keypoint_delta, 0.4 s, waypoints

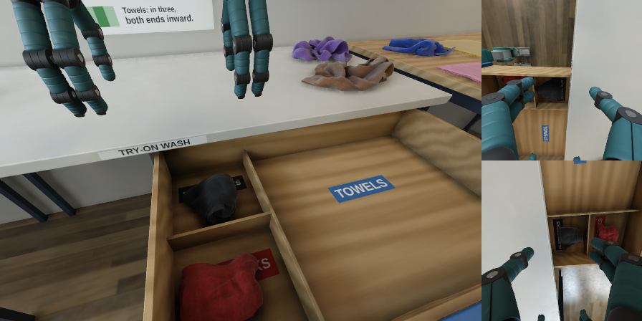R -3 98 297, 0 100 -1, 26 -1 -97, 87, tips 0 -53 145, 12 52 146, -12 52 147. L -190 101 256, -1 100 0, -25 -1 97, 86, tips 0 52 145, 12 -50 147, -12 -51 147. Base. Head -14 43. Camera 1046, 0 68 73, 100 0 0

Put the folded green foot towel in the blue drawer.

R500500500501500496498500504i500500500m500500500 L500500500501500495499500504t500500500i500500500m500500500 B500514500
